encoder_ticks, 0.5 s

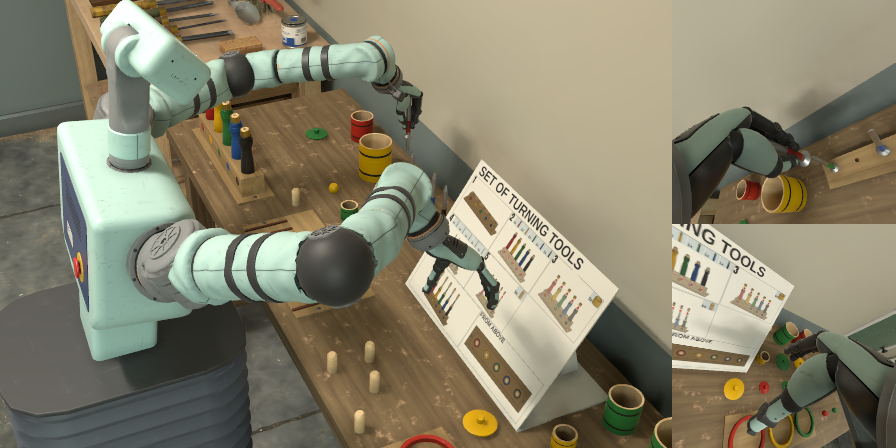R joints 133 89 -120 126 -134 92 -106, 463 -324 265, 0 0 -100, 78 -63 0, 81, tips 13 -10 103, 18 89 104, 3 90 105. L joints 80 51 -52 75 80 -96 85, 673 254 224, 1 0 -100, -95 -32 0, 0, tips 13 -32 104, 21 -45 106, 5 -44 104. Torso joints 236. Base. Camera -127 -1209 1146, 32 75 -58, 92 -40 0
3562,3056,679,3486,523,3096,841,81,13,-10,103,18,89,104,3,90,105,2961,2630,1451,2896,2962,954,3016,0,13,-32,104,21,-45,106,5,-44,104,236,0,0,2048

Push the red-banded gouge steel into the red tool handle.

3562,3055,679,3486,522,3096,841,81,13,-10,103,18,89,104,3,90,105,2927,2828,1521,3031,3094,900,2986,0,15,-43,100,19,-37,103,4,-41,103,236,0,0,2048
